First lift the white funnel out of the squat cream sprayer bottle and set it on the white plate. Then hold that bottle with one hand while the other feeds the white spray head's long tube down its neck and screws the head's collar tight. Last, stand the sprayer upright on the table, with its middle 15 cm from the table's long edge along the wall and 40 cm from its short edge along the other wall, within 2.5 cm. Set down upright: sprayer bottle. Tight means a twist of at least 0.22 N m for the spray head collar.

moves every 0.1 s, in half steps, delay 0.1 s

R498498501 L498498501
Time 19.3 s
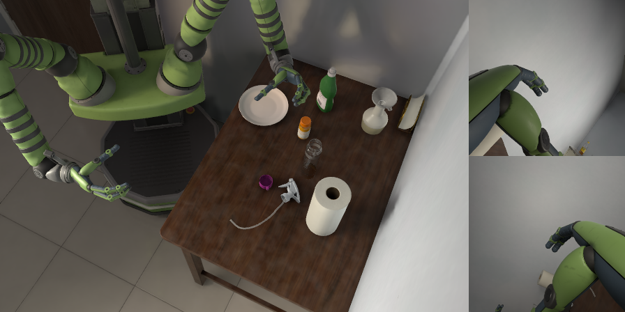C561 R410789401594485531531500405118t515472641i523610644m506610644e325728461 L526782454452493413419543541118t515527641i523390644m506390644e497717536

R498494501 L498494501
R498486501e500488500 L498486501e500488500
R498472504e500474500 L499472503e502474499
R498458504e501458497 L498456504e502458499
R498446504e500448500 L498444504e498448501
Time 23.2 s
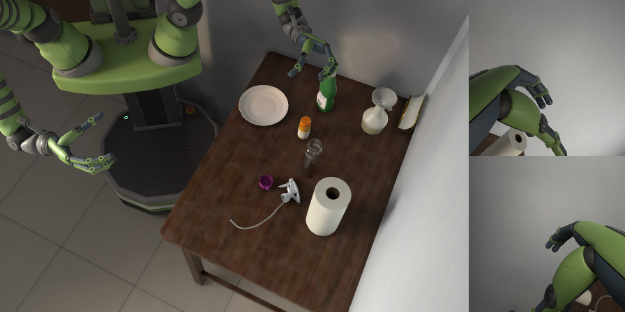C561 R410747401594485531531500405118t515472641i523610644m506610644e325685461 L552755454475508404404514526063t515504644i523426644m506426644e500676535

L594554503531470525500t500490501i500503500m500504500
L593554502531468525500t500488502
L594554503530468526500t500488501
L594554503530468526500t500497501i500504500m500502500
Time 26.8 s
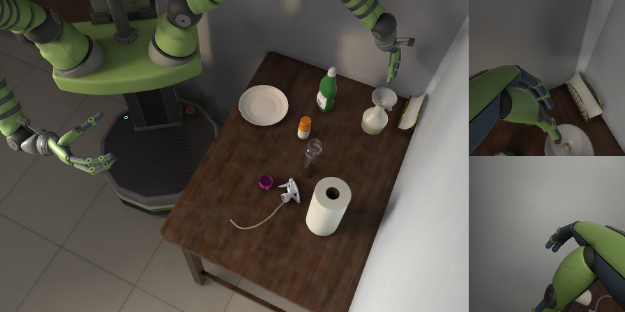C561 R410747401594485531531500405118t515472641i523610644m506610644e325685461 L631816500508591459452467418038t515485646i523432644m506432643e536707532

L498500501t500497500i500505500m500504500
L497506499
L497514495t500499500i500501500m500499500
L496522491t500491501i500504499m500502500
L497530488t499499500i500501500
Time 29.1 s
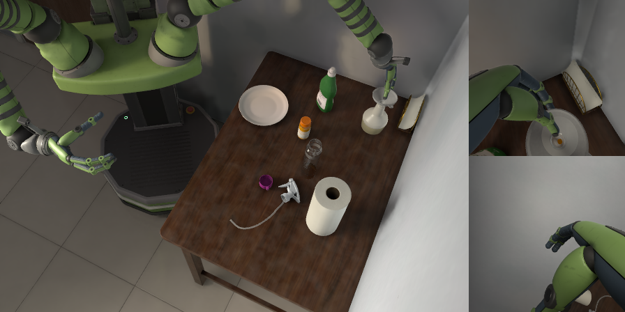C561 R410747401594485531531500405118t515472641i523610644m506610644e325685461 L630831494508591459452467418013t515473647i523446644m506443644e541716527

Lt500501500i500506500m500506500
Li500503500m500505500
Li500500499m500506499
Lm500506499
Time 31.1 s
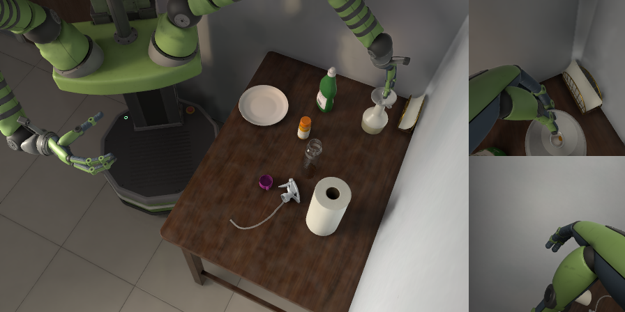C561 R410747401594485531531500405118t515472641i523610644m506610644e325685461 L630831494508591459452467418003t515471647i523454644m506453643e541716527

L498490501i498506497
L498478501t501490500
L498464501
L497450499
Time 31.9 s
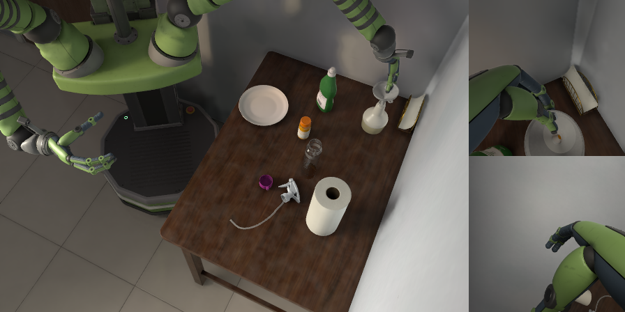C561 R410747401594485531531500405118t515472641i523610644m506610644e325685461 L630819494508591459452467418002t514470647i523454644m506453643e537709529

L498462501
L499474503
L498486504
L497494502
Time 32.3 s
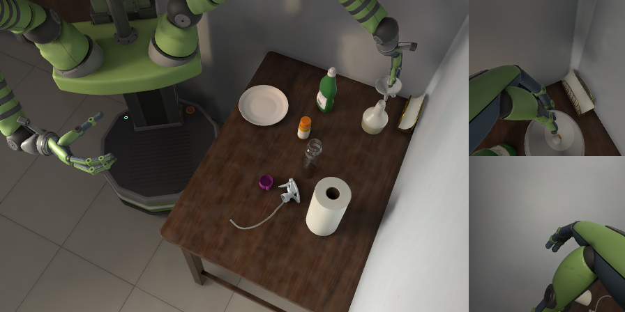C561 R410747401594485531531500405118t515472641i523610644m506610644e325685461 L630813494508591459452467418002t514470647i523454644m506453643e535707529

hold
hold
L488496501502500499500
L476496500505500497500
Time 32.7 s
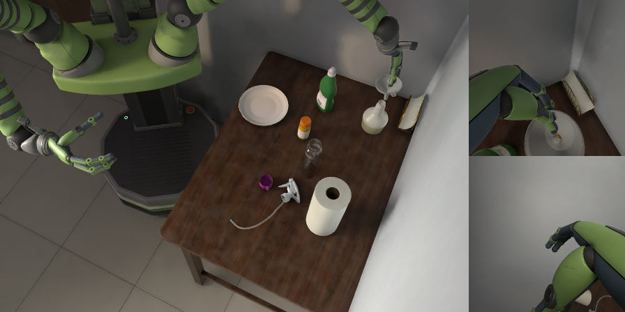C561 R410747401594485531531500405118t515472641i523610644m506610644e325685461 L630813494508591459452467418002t514470647i523454644m506453643e535707529

L455494494507498493500
L436492491509498489500
L409490485513496487500
L388490485516496484500
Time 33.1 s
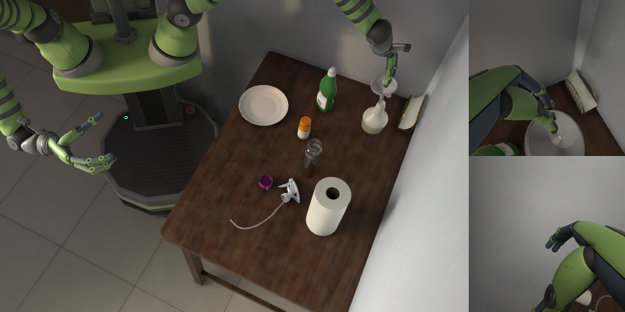C561 R410747401594485531531500405118t515472641i523610644m506610644e325685461 L623813493512592463452473417002t514470647i523454644m506453643e529700526

L372490483520496479500
L365492483523496477500i498507497m500504498
L361496484526494475500t502490499
L362500483527494472500t502489499i498508496
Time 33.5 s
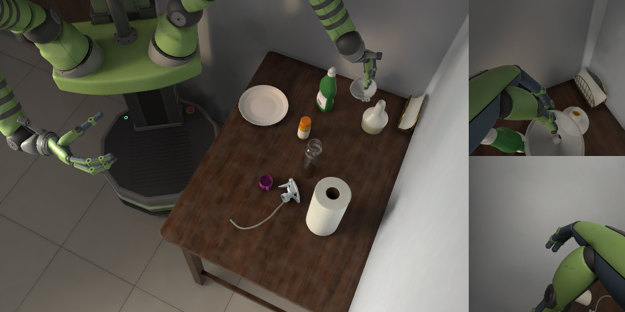C561 R410747401594485531531500405118t515472641i523610644m506610644e325685461 L603812490524594474451488413002t514470647i523454644m506453643e519690521

L363502485529492468500
L366506488531492467500
L368510491531492467500
L370516497530494470500
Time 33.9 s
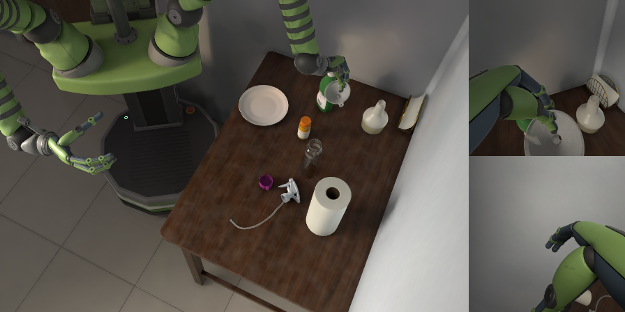C561 R410747401594485531531500405118t515472641i523610644m506610644e325685462 L581813489541591491455512411001t515470646i523454644m506453643e515689514

L374526507527494472500
L379538518525494473500
L385550530523494477500
L389562540520496479500e532588398
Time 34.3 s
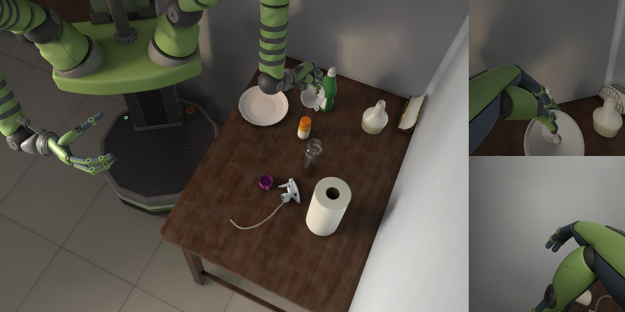C561 R410747401594485531531500405118t515472641i523610644m506610644e325685462 L561817491556583507462533413001t515470646i523454644m506453643e518696500

L392568547519496482500e530604395
L394574554518496483500e526620390
L395576555518496483500e516636385
L396576554516496481500e510650387
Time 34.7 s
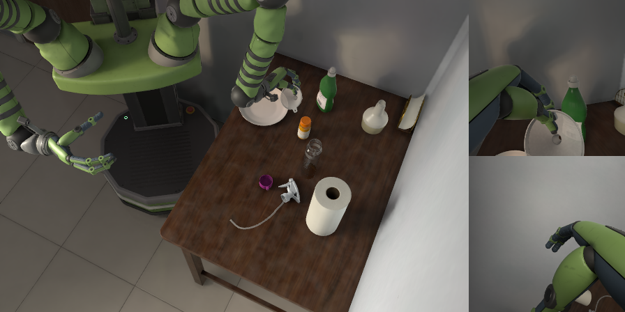C561 R410747401594485531531500405118t515472641i523610644m506610644e325685461 L543828499565575517468546417001t515470646i523454644m506453643e522715481

L398576553515496483500e496660391
L404574551516496484500
L417568545513496487500
L431562538512496489500
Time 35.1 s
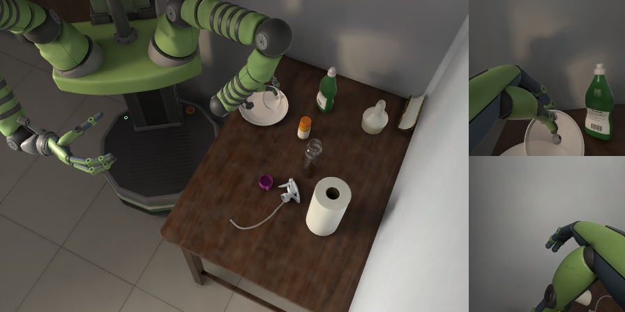C561 R410747401594485531531500405118t515472641i523610644m506610644e325685462 L527841508571566524475557421001t514470646i523454644m506453643e520742464

L450556527507496493500
L468550520e487586477
L484544511503498498500
L492538506
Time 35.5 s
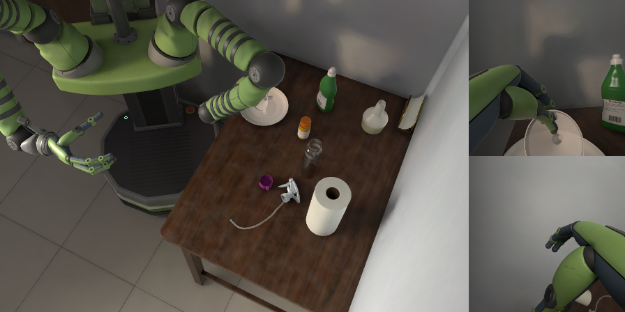C561 R410747401594485531531500405118t515472641i523610644m506610644e325685461 L519850512574561528479561424001t514470646i523454644m506453643e518758458

L497532502500500500500
L498524501
L499518503
L498512501
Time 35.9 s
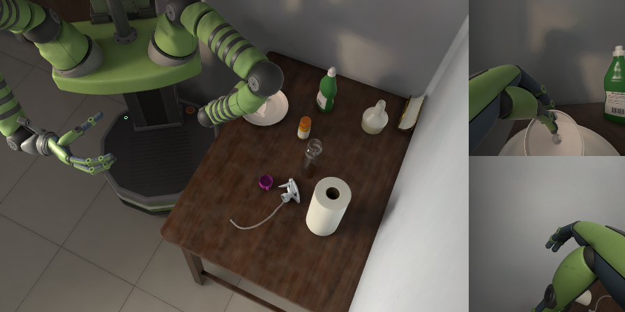C561 R410747401594485531531500405118t515472641i523610644m506610644e325685461 L519855512574561529479561424001t515470646i523454644m506453643e517763457

L498506501
hold
hold
hold
hold
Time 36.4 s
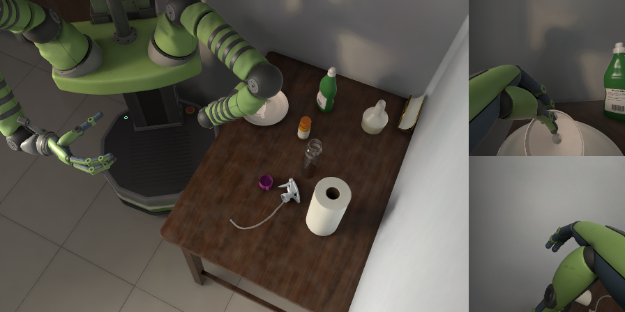C561 R410747401594485531531500405118t515472641i523610644m506610644e325685461 L519857512574561529479561424001t515470646i523454644m506453643e517763457

L501500502
hold
L501502502
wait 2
Lt503489500m499505498
Lt501495500i499504498m500503498
Lt499500500i500501500m501500500
Lt500501500i500499500m500499500
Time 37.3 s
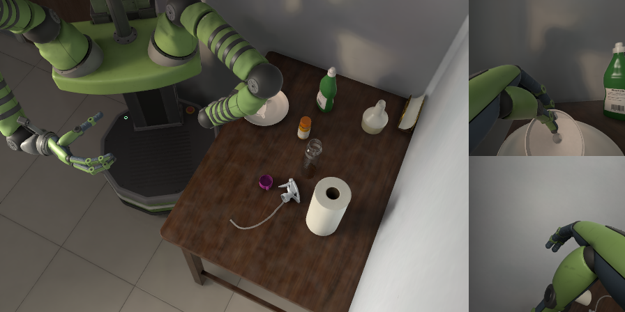C561 R410747401594485531531500405118t515472641i523610644m506610644e325685461 L519857512574561529479561424002t515470646i523454644m506452643e517764457

Lt500502500i500499500m500498500
Lt500503500i500498499m500498499
Lt500503500i500498499m500497499
Lt500509500i501488499m500491500
Lt500513500i500483500m500485501
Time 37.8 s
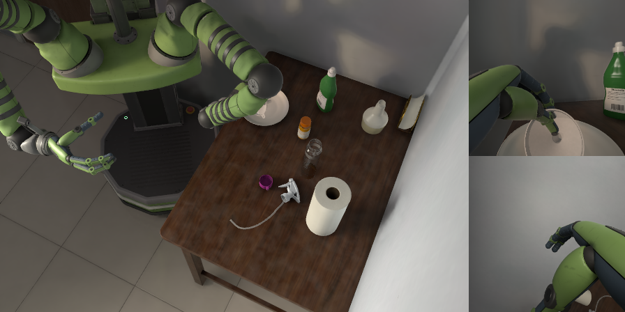C561 R410747401594485531531500405118t515472641i523610644m506610644e325685461 L519857512574561528479561424011t515474646i524449643m507447643e517764457

Lt500517500i499481501m500482501
Lt500519499i499482501m500482501
Lt500515498i499485500m499485500
Lt500508499
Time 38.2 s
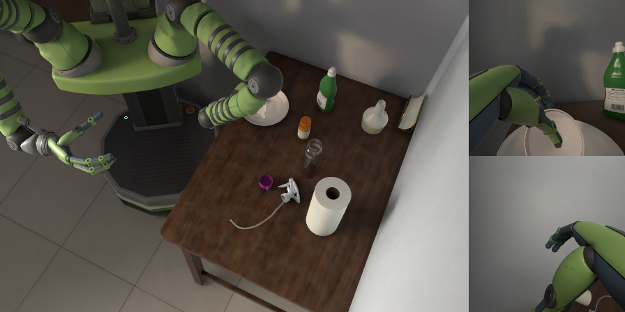C561 R410747401594485531531500405118t515472641i523610644m506610644e325685461 L519857512574561529479561424055t515495646i523425644m506425644e517764457

Li500496500
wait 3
L497496502
L496492501
L489486498
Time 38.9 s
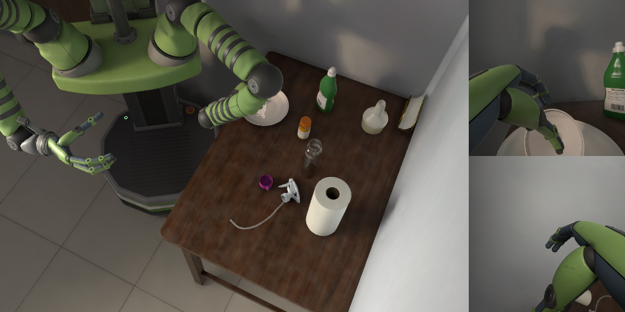C561 R410747401594485531531500405118t515472641i523610644m506610644e325685461 L519857512574561529479561424062t515498645i523421644m506421644e517763457

L482478495
L474468491e491478494
L468458488e487470492
L468452485e488464493
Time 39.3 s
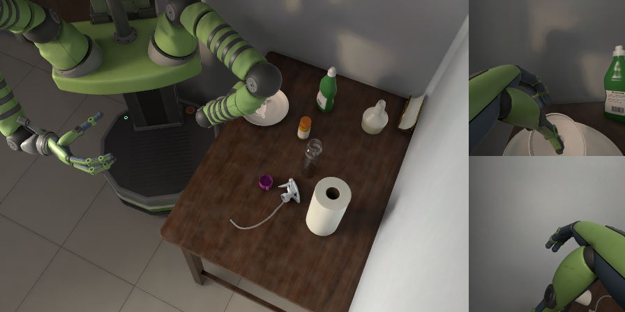C561 R410747401594485531531500405118t515472641i523610644m506610644e325685462 L516853511574561528479561424062t515498645i523421644m506421644e515760456

L476450480499498498500e489452495
L497452471496498498500e499442506
L522456461492496498500
L551458451489496498500
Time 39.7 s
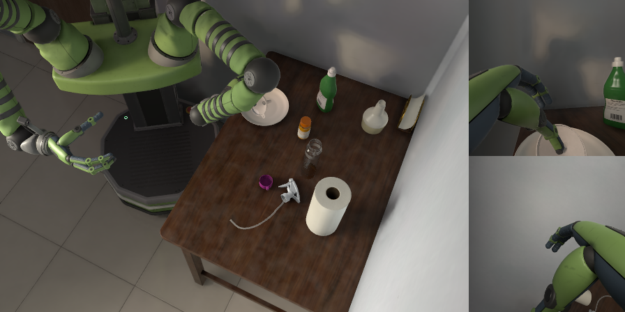C561 R410747401594485531531500405118t515472641i523610644m506610644e325685462 L513845507574561528480560423062t515498645i523421644m506421644e515751457

L579462441486494497500
L599464432483494497500e530406557
L611466429483494497500e530412562
L617466427482494498500e525422561
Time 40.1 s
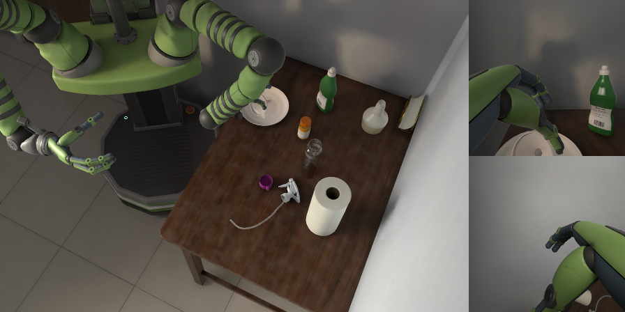C561 R410747401594485531531500405118t515472641i523610644m506610644e325685462 L526839497574563526483554418062t515498645i523421644m506421644e519735465

L617466427482494498500e521432556
L621468432481494496500
L622474441481494496500
L626478457481494496500
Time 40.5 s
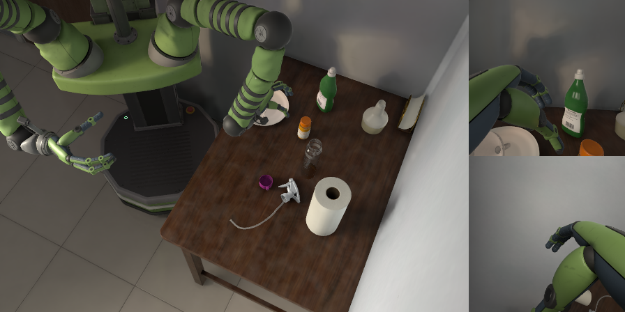C561 R410747401594485531531500405118t515472641i523610644m506610644e325685461 L546834484573564523487545412062t515498645i523421644m506421644e523725474

L629484472481494496500
L633490489481494496500e528486548
L636496504481494496500e534496549
L639502516482494498500
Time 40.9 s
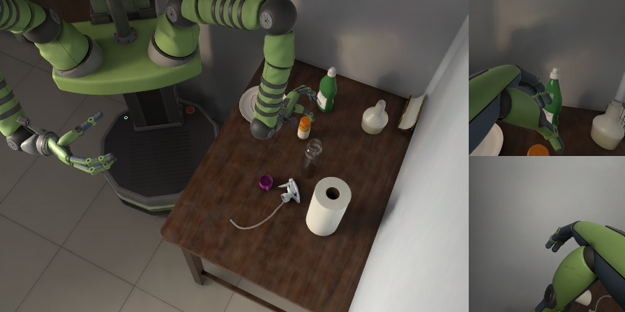C561 R410747401594485531531500405118t515472641i523610644m506610644e325685461 L568832479574565519492536407062t515498645i523421644m506421644e527721482

L641502522481494496500
L640504523481494496500
L634504522481494496500
L624504522483496497500
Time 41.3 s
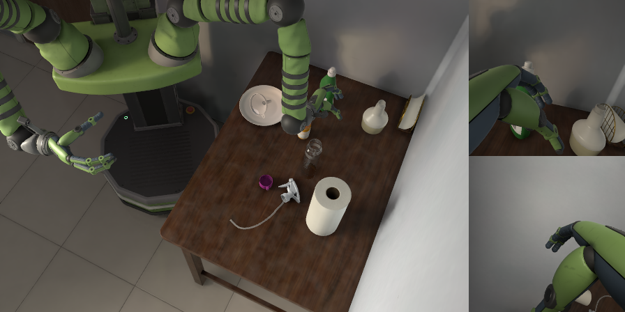C561 R410747401594485531531500405118t515472641i523610644m506610644e325685461 L592833482574566515496526403062t515498645i523421644m506421644e532723489

L607502519486496497500
L582500514489496498500
L558498511492498498500
L534498508
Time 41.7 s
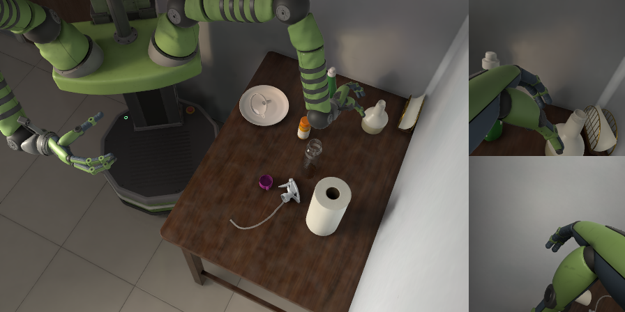C561 R410747401594485531531500405118t515472641i523610644m506610644e325685461 L610834484574566512500518402062t515498645i523421644m506421644e536725493

L515498504497500499500
hold
hold
hold
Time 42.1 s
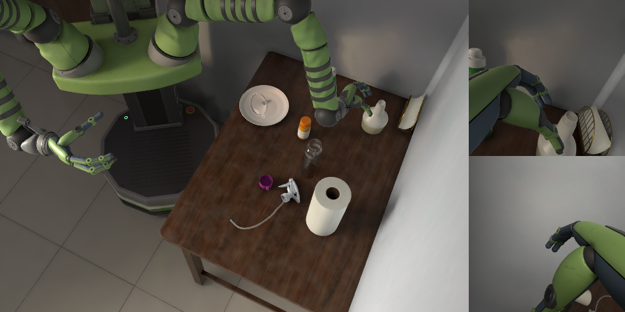C561 R410747401594485531531500405118t515472641i523610644m506610644e325685461 L613834485574566511500516401062t515498645i523421644m506421644e536726494

hold
hold
L497496502
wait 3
L501498502t500498500i500503500m500503500
L504502502i500502500m500501500e506510505
L512510504t500494501i500504499m500502499
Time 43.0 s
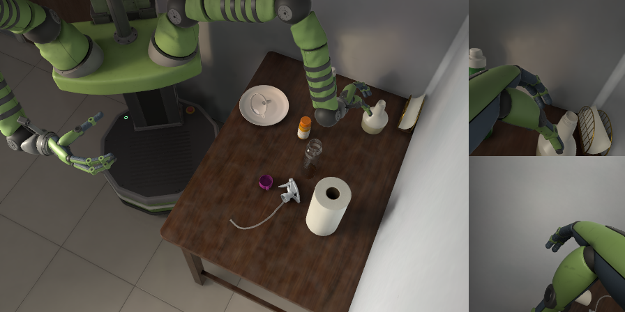C561 R410747401594485531531500405118t515472641i523610644m506610644e325685461 L613834485574566511500516401059t515497645i523423644m506422644e536726494

L519516504t500499500i500501500m501500500
L528524505t500496501i500503500m500502500
L532528505t501500500i500500501
L536530507t500497501i500502500m500501500
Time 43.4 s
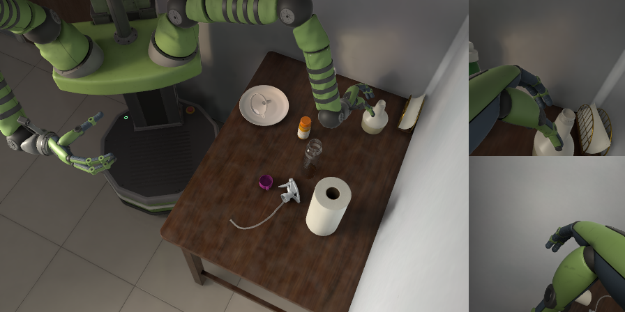C561 R410747401594485531531500405118t515472641i523610644m506610644e325685462 L618838486574566511500516401054t515493646i523425644m506424643e538731494

L536532507t500501500i500499500
L534528508
L529524507i500499500
L521516505
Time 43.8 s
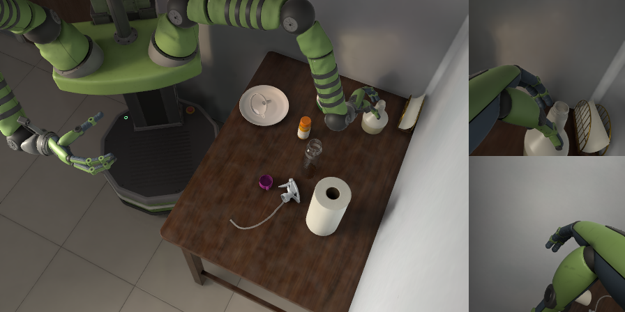C561 R410747401594485531531500405118t515472641i523610644m506610644e325685462 L624843486574566511500516401054t515494646i523424644m506424643e541737494

L512510504
hold
L501500502
hold
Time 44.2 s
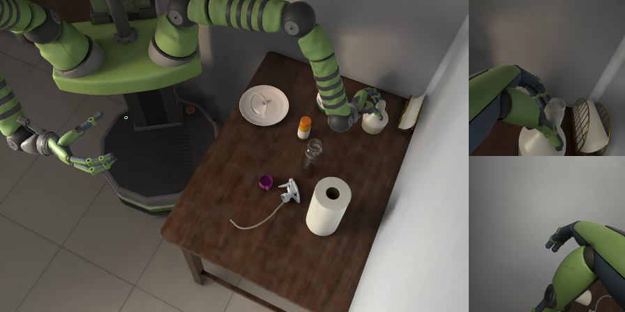C561 R410747401594485531531500405118t515472641i523610644m506610644e325685462 L626845487574566511500516401055t515494646i523424644m506424643e541739494

Lt500500499
hold
hold
Lt500501500i500505500m500504500
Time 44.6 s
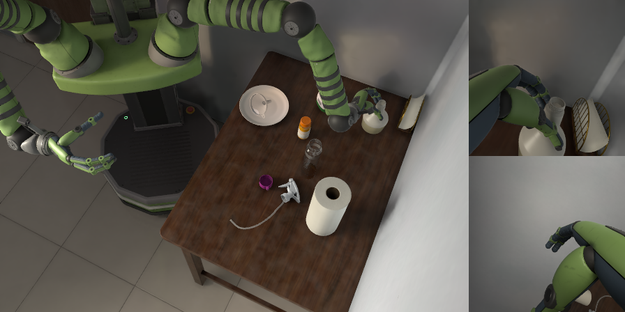C561 R410747401594485531531500405118t515472641i523610644m506610644e325685462 L626845487574566511500516401054t515493646i523424644m506424643e541740494

Lt500502500
Li500505500m500504500
Li500505500m500504500
Li500505500m500504501
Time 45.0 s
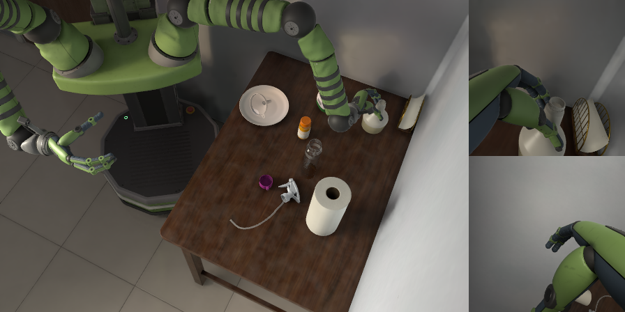C561 R410747401594485531531500405118t515472641i523610644m506610644e325685462 L626845487574566511500516401050t515495646i523431644m506429643e541740494

Li500505500m500504501
Li500505500m500505500
Li500501500m500506500
Li500499500m500506500
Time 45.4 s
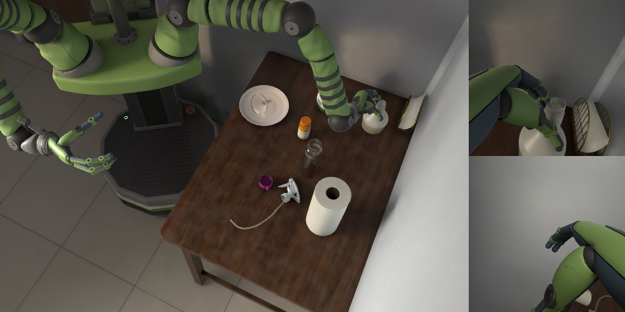C561 R410747401594485531531500405118t515472641i523610644m506610644e325685462 L626845487574566511500516401045t515495646i523435644m506435644e541740494

Lm500505500
Lt500495501i500504499m500501499
Lt500485502i499510497m500503498
Lt501476502i498515495m500506496
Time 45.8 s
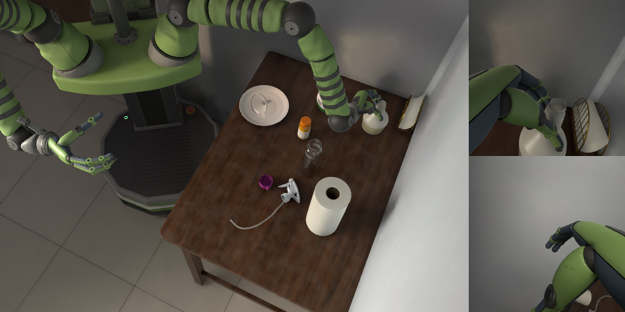C561 R410747401594485531531500405118t515472641i523610644m506610644e325685462 L626845487574566511500516401041t515493646i523437643m506437644e541740493

Lt501476502i498515495m500508497
Lt502478501i498517494m499511496
Li498518494
hold
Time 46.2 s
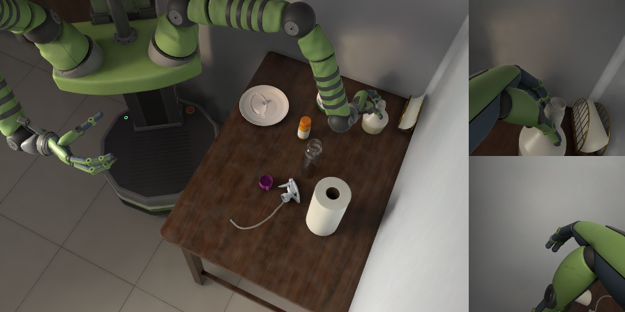C561 R410747401594485531531500405118t515472641i523610644m506610644e325685462 L626845487574566511500517401036t514488647i523437644m506437644e541740493

hold
hold
hold
hold
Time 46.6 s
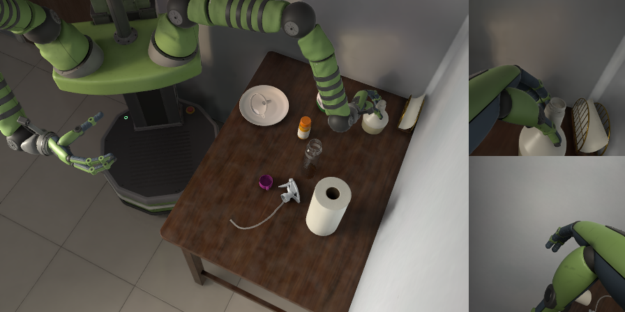C561 R410747401594485531531500405118t515472641i523610644m506610644e325685462 L626845487574566511500517401036t514488647i523437644m506438644e541740493

hold
L498494501
L499488503
L496474501t504479501
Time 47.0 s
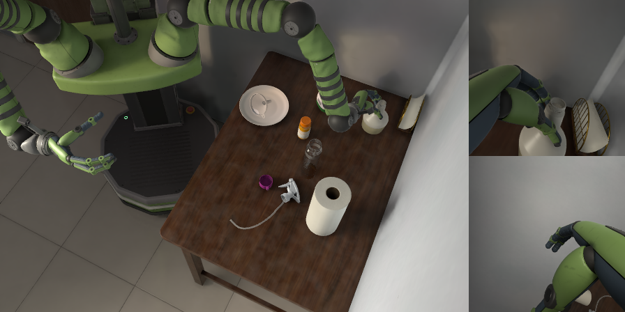C561 R410747401594485531531500405118t515472641i523610644m506610644e325685462 L626845487574566511500517401036t513488647i523437644m506438644e541739493

L490458500499502498500
L475440493
L459426487499504498500
L439418479500506500500
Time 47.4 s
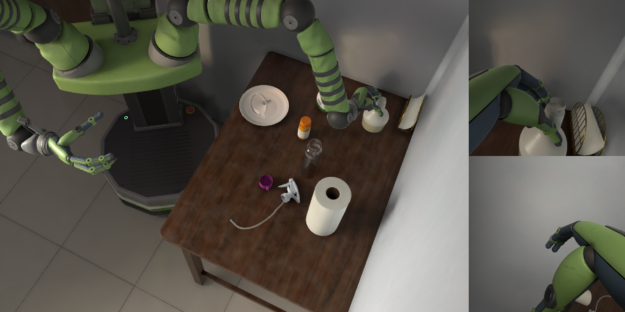C561 R410747401594485531531500405118t515472641i523610644m506610644e325685462 L623837485575566510499516401035t515488647i523437644m505438644e539732494

L420416472500510500500
L404418466500512500500m500509497
L394420461500514500500
L388422460500514500500e454418510
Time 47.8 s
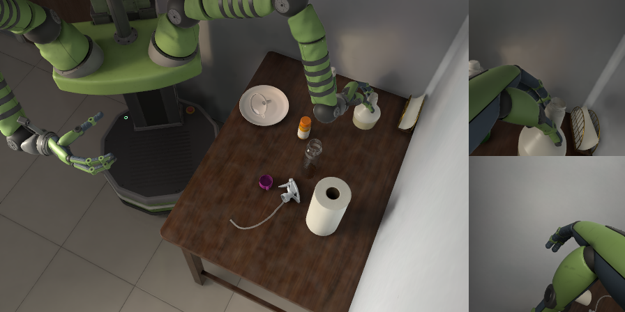C561 R410747401594485531531500405118t515472641i523610644m506610644e325685462 L608824480575566505492516402035t515488647i523437644m505438644e532716495

L382426459500516500500
L381436460500518500500
L376448461500520500500
L374462465500524500500
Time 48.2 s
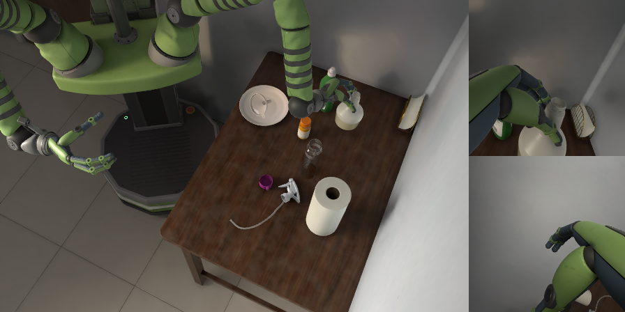C561 R410747401594485531531500405118t515472641i523610644m506610644e325685461 L589813472575566497482516403035t515488647i523437644m506438644e524704497

L368476467500528500500
L365486469500532500500t501480501
L364492467500534500500e469480487
L364496467500534500500e473486482
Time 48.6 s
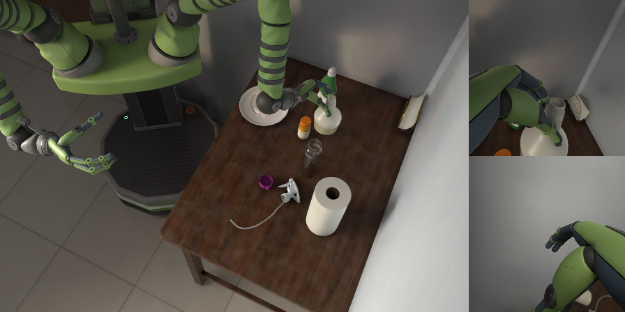C561 R410747401594485531531500405118t515472641i523610644m506610644e325685461 L567810466574566484465516408035t514488647i523437644m506438644e517698495

L366496463500534500500e476492475
L371498457500536500500
L377500448501538502500
L384502437501540502500
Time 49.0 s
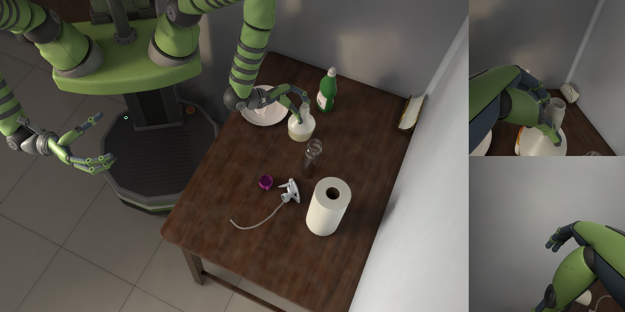C561 R410747401594485531531500405118t515472641i523610644m506610644e325685462 L545810458569566469447516417035t514488647i523438644m506438644e513697490

L390502425498540501500
L395502417498542501500
L398502412500542500500
L401504408500544500500e474522448
